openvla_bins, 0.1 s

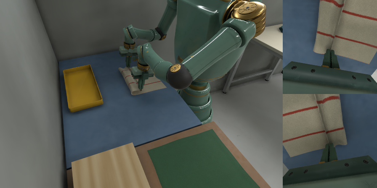R -86 -189 1171, -10 78 62, -93 14 -33, 2. L -4 -41 1005, -11 77 63, 93 -14 34, 2. Base. Camera 683, -1 -74 -67

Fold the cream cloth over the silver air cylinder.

128 129 129 129 128 127 4 128 129 129 128 128 127 6 128 128 128
